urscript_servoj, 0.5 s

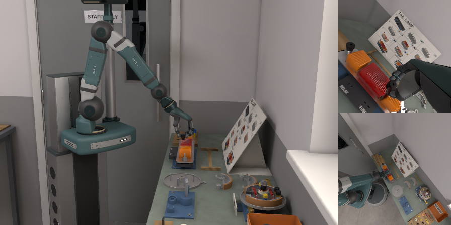R joints -54 4 139 0 1, 293 346 117, 0 0 -100, 60 80 0, 19, tips 15 30 124, 24 63 125, 7 64 126. Torso joints 644. Base. Camera 1561 -792 627, -75 62 -23, 64 77 1
servoj([-0.9401, 0.0668, 2.4292, -0.0015, 0.0110])
rq_move(206)
set_thumb([0.015, 0.030, 0.124])
set_index([0.024, 0.063, 0.125])
set_middle([0.007, 0.064, 0.126])
set_torso([0.644])
set_base([0.000, 0.000, 0.0000])

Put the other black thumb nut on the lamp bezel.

servoj([-0.7008, 0.1162, 2.4080, -0.0256, 0.0034])
rq_move(245)
set_thumb([0.016, 0.040, 0.122])
set_index([0.023, 0.059, 0.124])
set_middle([0.007, 0.059, 0.124])
